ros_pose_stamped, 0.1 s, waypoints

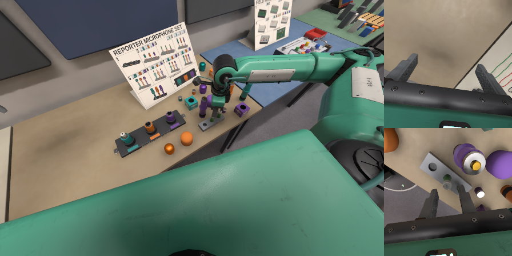R 435 -228 102, 0 0 -100, 90 -43 0, 38. L 448 459 298, -1 0 -100, -60 80 1, 110. Base. Camera 118 -19 570, 48 -15 -86, -30 -95 0
right_pose: {position: {x: 0.4350, y: -0.2276, z: 0.1016}, orientation: {x: 0.844, y: 0.536, z: -0.002, w: 0.000}}
right_gripper: {position: 0.0375}
left_pose: {position: {x: 0.4480, y: 0.4594, z: 0.2980}, orientation: {x: 0.319, y: -0.948, z: -0.003, w: 0.005}}
left_gripper: {position: 0.1100}
base: {forward: 0.0000, left: 0.0000, turn_left: 0.000}

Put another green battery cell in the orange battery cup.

right_pose: {position: {x: 0.4356, y: -0.2257, z: 0.0736}, orientation: {x: 0.845, y: 0.535, z: -0.002, w: 0.001}}
left_pose: {position: {x: 0.4482, y: 0.4592, z: 0.2981}, orientation: {x: 0.317, y: -0.949, z: 0.001, w: 0.004}}
base: {forward: 0.0002, left: -0.0001, turn_left: -0.001}
